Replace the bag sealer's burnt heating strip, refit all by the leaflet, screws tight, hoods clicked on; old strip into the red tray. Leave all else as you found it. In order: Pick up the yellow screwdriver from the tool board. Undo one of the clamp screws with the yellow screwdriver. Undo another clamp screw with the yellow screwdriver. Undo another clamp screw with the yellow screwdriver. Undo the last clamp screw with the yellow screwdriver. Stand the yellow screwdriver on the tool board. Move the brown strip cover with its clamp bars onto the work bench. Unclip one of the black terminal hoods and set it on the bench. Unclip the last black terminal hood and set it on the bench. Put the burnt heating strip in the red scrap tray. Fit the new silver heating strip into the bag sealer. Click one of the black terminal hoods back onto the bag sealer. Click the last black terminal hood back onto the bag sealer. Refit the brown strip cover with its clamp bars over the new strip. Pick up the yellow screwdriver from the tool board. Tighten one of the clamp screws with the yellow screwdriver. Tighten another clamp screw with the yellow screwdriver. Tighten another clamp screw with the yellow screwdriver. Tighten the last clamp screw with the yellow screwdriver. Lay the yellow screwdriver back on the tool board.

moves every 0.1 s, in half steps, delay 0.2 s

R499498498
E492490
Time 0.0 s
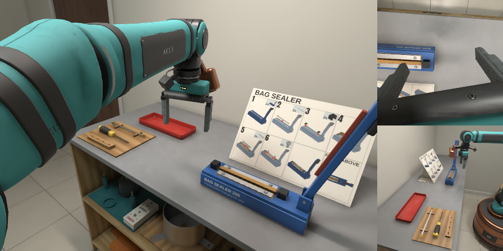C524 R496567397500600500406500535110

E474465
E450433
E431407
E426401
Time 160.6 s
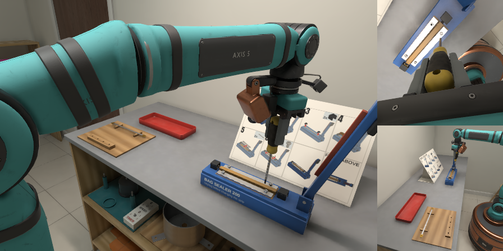C524 R551567382501600501531500405031

R375496570503492499500
R364498575503490499500
R360498577503490499500
R358498577503490499500
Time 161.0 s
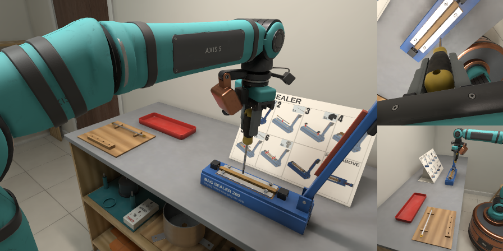C524 R536566391502600501534501406031

R356498577503490499500
R356498578503488499500
R356498578503488499500
R357498577503490499500
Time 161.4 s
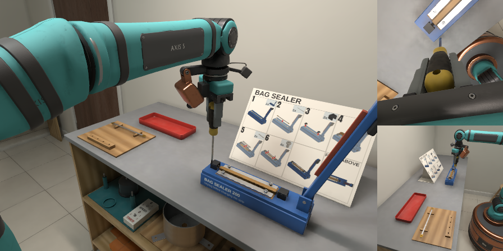C524 R511566405504600502540501409031

R358498578504490500500
R358498579504490500500
R357498579503488499500
R356498579503488499500
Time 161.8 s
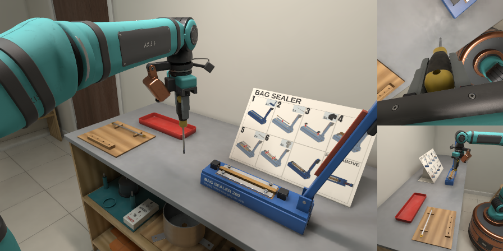C524 R488566418505600504546501411031

R357498578504490497500
R359498577504490497500
R359498578503490499500
R358498579503490499500
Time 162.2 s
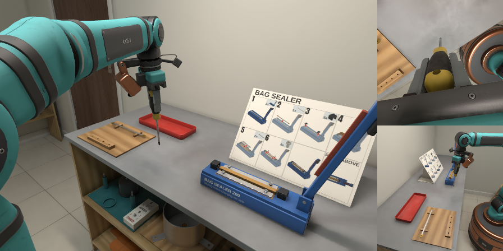C524 R468566429507600505550501413031

R358498580501490498500
R357498578501490498500
R358498577501488498500
R358500576503488499500
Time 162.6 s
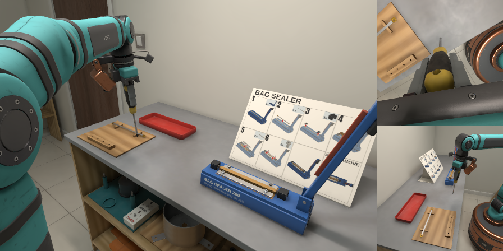C524 R446566442508599506555501416031

R360500576503490499500
R363500575501490498500
R370502573501490498500
R389514562501492498500
